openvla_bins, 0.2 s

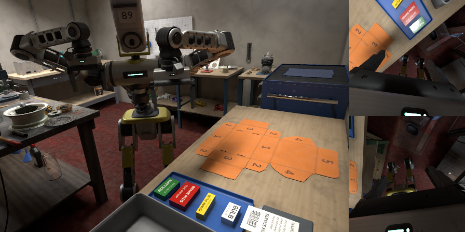R -332 -111 848, 6 93 37, -100 7 0, 110. L -1 -34 703, 6 93 37, -100 7 0, 110. Base. Camera 508, -6 -93 -37

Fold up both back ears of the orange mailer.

128 128 128 128 128 128 255 128 128 128 128 128 128 255 132 128 145
